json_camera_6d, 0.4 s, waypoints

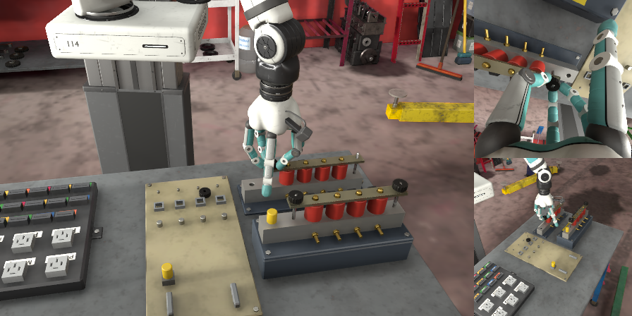R 70 5 886, -1 82 58, -89 -26 36, 20, tips 0 -18 147, 98 -32 141, 11 15 147, -11 14 147, -89 -29 145. Camera 1477, 1 -82 -58
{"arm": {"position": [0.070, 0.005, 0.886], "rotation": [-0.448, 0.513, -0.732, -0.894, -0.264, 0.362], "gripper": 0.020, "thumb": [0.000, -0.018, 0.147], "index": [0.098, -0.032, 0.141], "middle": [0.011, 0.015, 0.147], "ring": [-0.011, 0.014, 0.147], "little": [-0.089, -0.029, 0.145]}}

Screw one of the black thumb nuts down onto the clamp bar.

{"arm": {"position": [0.070, 0.004, 0.884], "rotation": [-0.442, 0.513, -0.736, -0.897, -0.260, 0.358], "gripper": 0.022, "thumb": [0.000, -0.019, 0.147], "index": [0.099, -0.032, 0.141], "middle": [0.011, 0.016, 0.147], "ring": [-0.011, 0.016, 0.147], "little": [-0.090, -0.029, 0.145]}}
